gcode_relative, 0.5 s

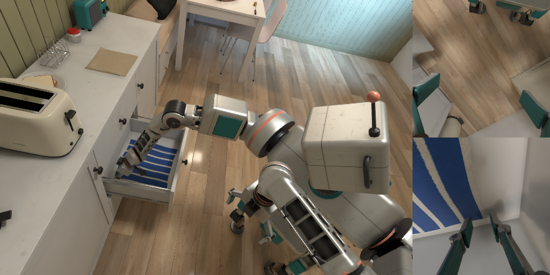R 676 -725 381, 32 -33 -89, 72 70 0, 36. L 489 -79 835, 0 0 -100, 0 100 0, 144. Camera 878 -5 1572, -51 -43 -75, -77 61 17

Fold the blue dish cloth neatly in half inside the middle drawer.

T1 G91 G1 X-0.5 Y-1.0 Z-6.3
T2 G91 G1 X0.1 Y0.1 Z0.0
